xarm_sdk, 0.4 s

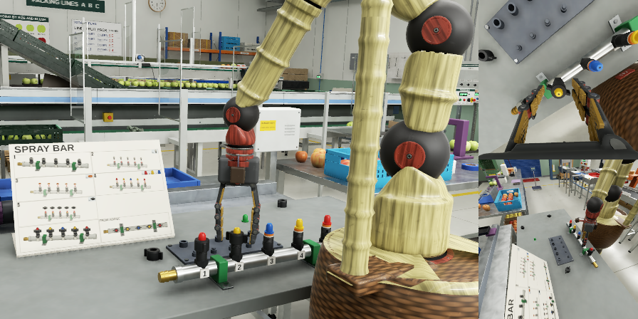R 346 207 963, -1 0 -100, -56 -83 0, 63. Base. Camera -601 763 1337, 85 -50 -18, -50 -87 4
arm.set_servo_cartesian([346.4, 206.6, 962.6, 179.8, 0.3, -34.1])
arm.set_gripper_position(407)
base.move(0.0, 0.0, 0.0)

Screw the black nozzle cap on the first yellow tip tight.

arm.set_servo_cartesian([345.9, 207.1, 962.6, 179.9, -0.1, 16.1])
arm.set_gripper_position(149)
base.move(0.2, 0.0, 0.0)
